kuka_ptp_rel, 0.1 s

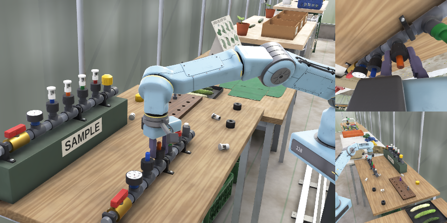R joints -11 66 -26 42 -2 90 36, 763 31 83, 0 0 -100, -94 -35 0, 32. Torso joints 512. Base. Camera 1078 882 571, -35 -86 -37, -93 36 5

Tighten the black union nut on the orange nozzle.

PTP_REL {A1 -0.56, A2 0.13, A3 -2.40, A4 0.57, A5 2.15, A6 0.22, A7 10.84}
GRIP(24.2)
